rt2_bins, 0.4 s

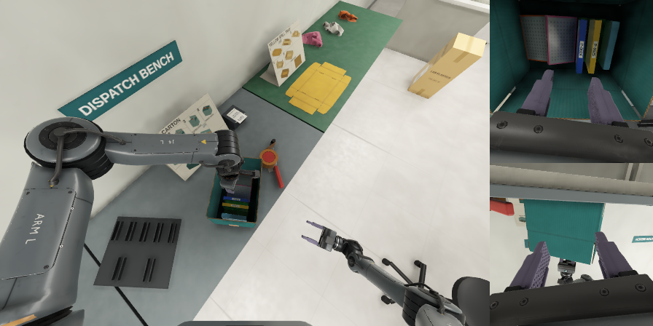R 279 -305 40, 41 91 -7, -89 38 -25, 64. L 440 49 262, 0 0 -100, -96 27 0, 49. Base. Head 0 64. Camera 222 0 916, 44 0 -90, 0 -100 0

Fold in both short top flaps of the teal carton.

0 140 149 145 96 119 153 105 130 131 130 128 128 191 103 128 128 128 128 128
